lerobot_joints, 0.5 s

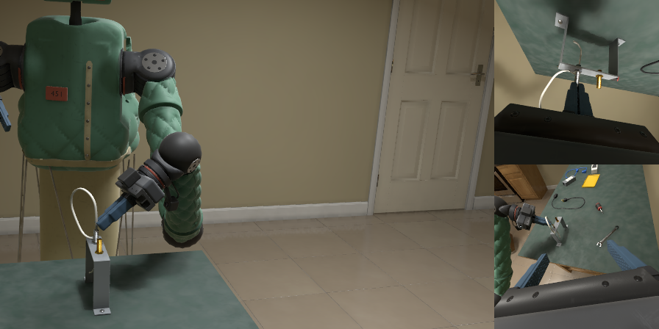R joints 50 30 -26 121 49 -88 -160, 795 -121 1150, 67 46 -58, 55 -84 -2, 110. L joints 44 10 -5 89 -124 95 136, 942 144 1002, 34 -71 -61, 92 38 7, 1. Torso joints 636. Camera 2197 216 1459, -96 16 -25, 14 99 7
{"right_j1.pos": 50.4, "right_j2.pos": 29.7, "right_j3.pos": -26.1, "right_j4.pos": 120.6, "right_j5.pos": 49.3, "right_j6.pos": -88.5, "right_j7.pos": -160.4, "right_grip.pos": 100, "left_j1.pos": 44.0, "left_j2.pos": 9.6, "left_j3.pos": -5.2, "left_j4.pos": 89.5, "left_j5.pos": -123.7, "left_j6.pos": 95.3, "left_j7.pos": 135.7, "left_grip.pos": 1, "t1.pos": 636.5}

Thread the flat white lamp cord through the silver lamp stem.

{"right_j1.pos": 50.4, "right_j2.pos": 29.7, "right_j3.pos": -26.1, "right_j4.pos": 120.6, "right_j5.pos": 49.3, "right_j6.pos": -88.4, "right_j7.pos": -160.4, "right_grip.pos": 100, "left_j1.pos": 39.8, "left_j2.pos": 11.2, "left_j3.pos": -7.4, "left_j4.pos": 96.4, "left_j5.pos": -130.1, "left_j6.pos": 84.8, "left_j7.pos": 124.0, "left_grip.pos": 0, "t1.pos": 636.9}
